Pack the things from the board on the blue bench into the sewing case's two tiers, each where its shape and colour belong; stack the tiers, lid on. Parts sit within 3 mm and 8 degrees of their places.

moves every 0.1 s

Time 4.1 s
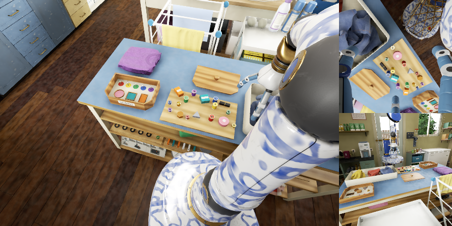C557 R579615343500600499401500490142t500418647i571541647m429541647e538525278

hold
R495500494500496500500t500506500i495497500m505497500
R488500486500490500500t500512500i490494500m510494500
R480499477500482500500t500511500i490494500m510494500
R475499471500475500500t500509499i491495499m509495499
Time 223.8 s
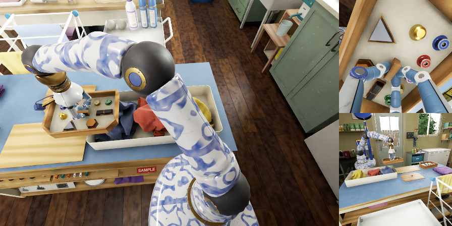C557 R415632343499600504481496598008t500481646i502506645m492506643e490550311

hold
Rt500527484i476480476
R501498500
hold
hold
hold
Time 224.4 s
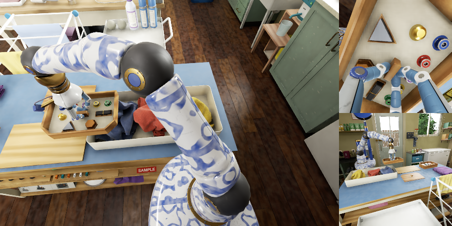C557 R415632343499600504481496598008t500481646i502506645m492506643e490550311

R501499500
hold
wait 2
B500501500
B500504500
B500508500
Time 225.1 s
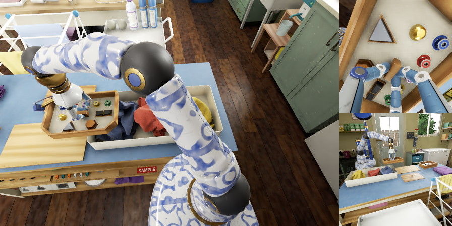C557 R415632343499600504481496598008t500481646i502506645m492506643e490550311

B500511500
B500515500
B500518500
B500522500
B499525500
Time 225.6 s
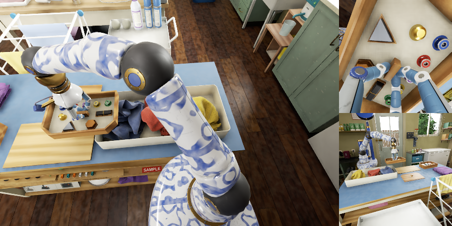C557 R415632343499600504481496598008t500481646i502506645m492506643e489550311

B499528500
B499532500
B500534500
B500537500
B500539500
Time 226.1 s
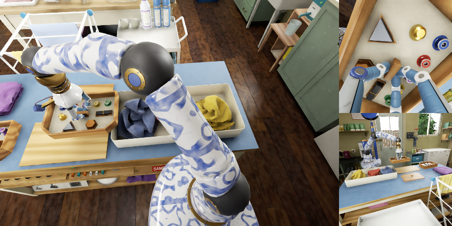C557 R415632343499600504481496598008t500481646i502506645m492506643e491550311

B499542500
B499544500
B499546500
B500548500
Ri477479476 B500550501
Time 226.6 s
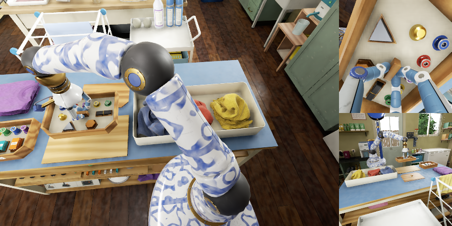C557 R415632343499600504481496598008t500481646i502506645m492506643e492550311

B500551501
B499552500
B499552500
B499553500
B499553500
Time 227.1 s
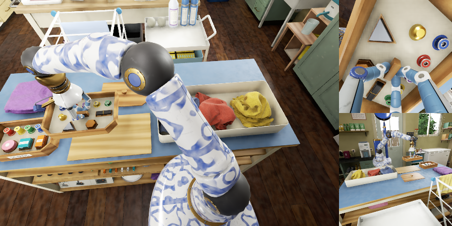C557 R415632343499600504481496598008t500481646i502506645m492506643e492550311

B499553500
B500553500
B500552500
B500551500
B499550500
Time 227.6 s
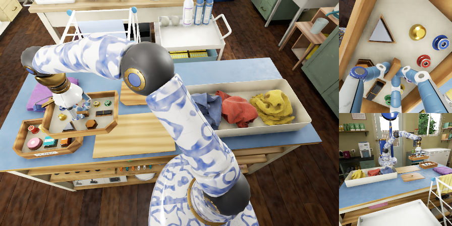C557 R415632343499600504481496598008t500481646i502506645m492506643e492550311

B499549500
B499548500
B500545500
B500543500
B499541500
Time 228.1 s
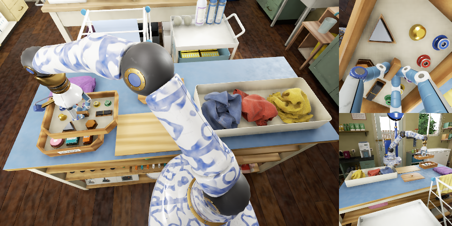C557 R415632343499600504481496598008t500481646i502506645m492506643e492550311

B499538500
B499536500
B500533500
B500531500
B500527501
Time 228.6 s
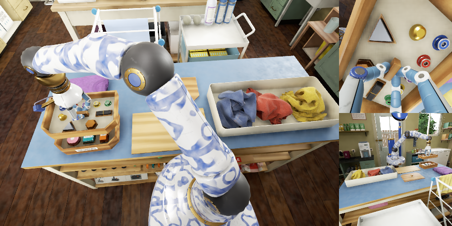C557 R415632343499600504481496598008t500481646i502506645m492506643e491550311

B500524501
B500520500
B500517500
B499514500
B499510500
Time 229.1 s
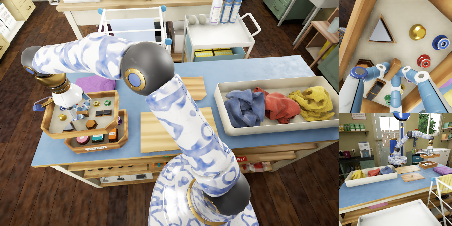C557 R415632343499600504481496598008t500481646i502506645m492506643e490550311

B500506500
hold
hold
hold
hold
hold
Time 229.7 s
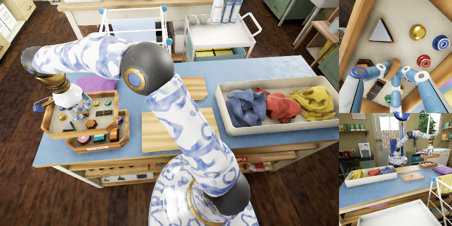C557 R415632343499600504481496598008t500481646i502506645m492506643e490550311

R501507501
R502517502
R502529503
R502536504500501500500
R502537503
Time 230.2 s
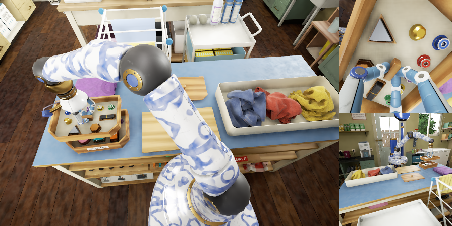C557 R416644344499600504482496598008t500481646i502506645m492506643e488554313

R503532503
R502522502
R501513501
R500505500
hold
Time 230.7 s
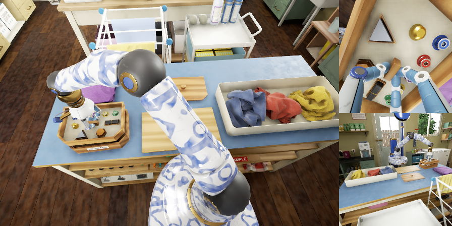C557 R416655345499600504482496598008t500481646i502506645m492506643e486557316

Ri477479477
hold
R501499499499500500500
R504500497497499500500
R506501495495498499500
R505501496495498499500
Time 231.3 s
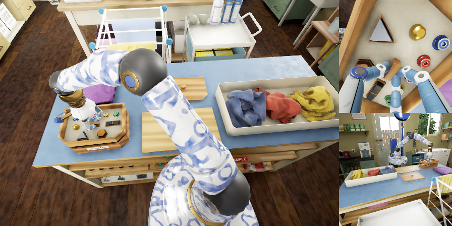C557 R417656344499600502481498598008t500481646i502506645m492506643e487558317

hold
hold
hold
hold
R500500500501500500500
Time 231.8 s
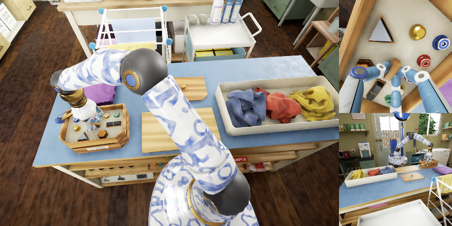C557 R418656343500600498480502598008t500481646i502506645m492506643e487558317

R500502500
R500504500501500501500
R500504500
R501504500
R500503500
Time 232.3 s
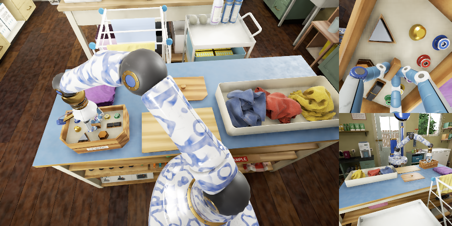C557 R418659343499600499480500598008t500481646i502506645m492506643e486559317

R500503500
R500503500
hold
hold
R500499500
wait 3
R500498500
hold
hold
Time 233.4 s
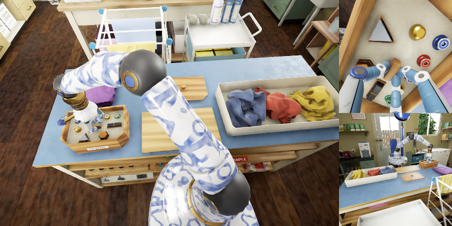C557 R418660344499600499480500598008t500481646i502506645m492506643e486559318

Ri478479477m522486481
Ri479480478m520486482
R500500500t500513494i491490492m509493493
Rt500499500i503500500m497500500
Ri504500500m496501500
Rt500499500i505500500m496501500
Rt500499499i504500500m496501500
Rt500497499i504501500
Rt500491499i515506501m491505502
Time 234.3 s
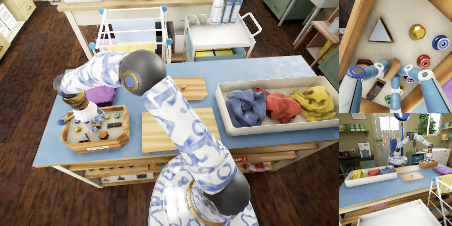C557 R418660344499600499480500598017t500477646i507508645m487508643e486559318

Rt500492500i521508501m490505503
Rt500496501i517506502
Rt500501501i507502501
Rt500503500m498501501
Rt500502500m499501501
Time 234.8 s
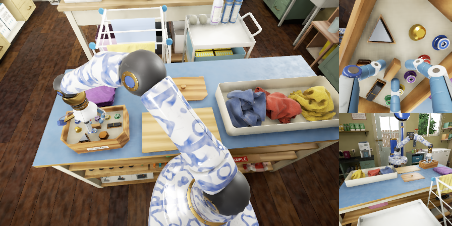C557 R418660344499600499480500598040t500472647i525514646m477513646e486559318

hold
Ri499499500
R501500500
R501501500
R501495500
R501484500
R511476507
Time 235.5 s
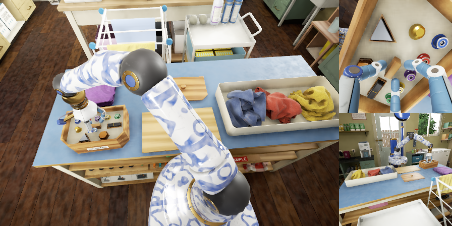C557 R418657344499600499480500598039t500473647i524513646m476513647e487558317

R527476519500501500500
R542482530
R549489535500501499500
R552495536500502499500
R553498536
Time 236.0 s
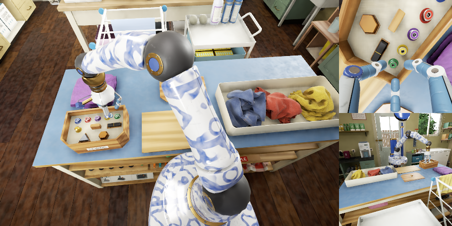C557 R439649358499600500482500598039t500473647i524513646m476513647e501550320

R552500536500502499500
R551500536500502499500
R551500536500503499500
R552500536e528500511
R552500536500502500500
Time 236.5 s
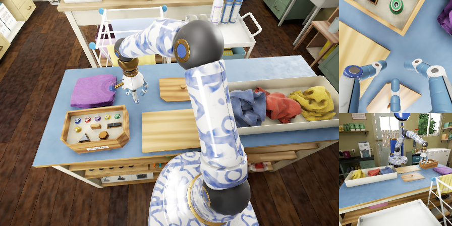C557 R463649374499600499486500599039t500473647i524513646m476513647e515548324

R552500536500502500500
R552500536501503499500
R551500536
R552500536500502499500
R552501536500502500500
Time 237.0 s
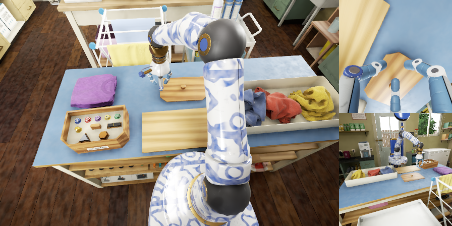C557 R493649395500600499489501599039t500473647i524513646m476513647e527551330

R551505535501502500500
R550511534501502500500
R543519530501502499500
R531526523
R519526514
